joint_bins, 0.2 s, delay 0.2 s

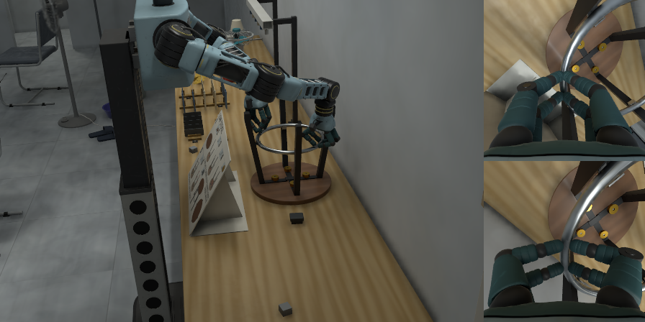R joints 63 7 -85 46 -105 72 80, 534 -51 179, -7 8 -99, -76 64 11, 6, tips 18 -8 107, 19 14 107, -19 12 108, -19 -8 107. L joints 43 45 -80 120 -137 77 35, 354 100 211, 14 -12 -98, 75 -64 18, 0, tips 19 4 132, 19 -7 131, -19 -8 131, -19 4 130. Torso joints 918. Base. Camera 62 -1725 1025, 10 88 -46, 99 -14 -5

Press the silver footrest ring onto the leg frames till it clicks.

128 123 129 119 129 128 124 0 128 128 128 128 128 128 128 128 128 128 128 128 128 128 128 126 129 127 126 0 128 128 128 128 128 128 128 128 128 128 128 128 128 128 128 128
